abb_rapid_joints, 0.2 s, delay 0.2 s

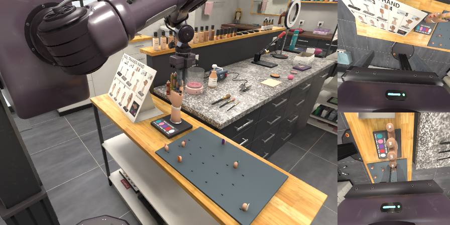R joints 110 8 -121 71 -69 28 70, 571 -59 1097, 0 0 -100, 99 -13 0, 15. L joints 154 40 -136 108 -79 43 143, 442 246 1278, 0 0 -100, 0 -100 0, 110. Torso joints 859. Base. Camera -81 -623 1437, 61 61 -51, 71 -71 1
T_ROB_R: MoveAbsJ [110.2,8.5,-121.2,71.5,-69.0,27.5,69.9], vmax, fine, tool0;
T_ROB_R: g_MoveTo 14.6;
T_ROB_L: MoveAbsJ [154.1,40.1,-135.9,108.5,-79.4,42.8,143.0], vmax, fine, tool0;
T_ROB_L: g_MoveTo 110.0;
Set_torso [859.5];
Set_base [0.0,0.0,0.0];

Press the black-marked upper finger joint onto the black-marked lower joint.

T_ROB_R: MoveAbsJ [108.8,8.2,-121.6,70.8,-68.2,26.8,69.8], vmax, fine, tool0;
T_ROB_R: g_MoveTo 0.0;
T_ROB_L: MoveAbsJ [153.8,39.9,-136.0,108.1,-79.3,42.9,142.8], vmax, fine, tool0;
Set_base [0.0,0.1,0.0];
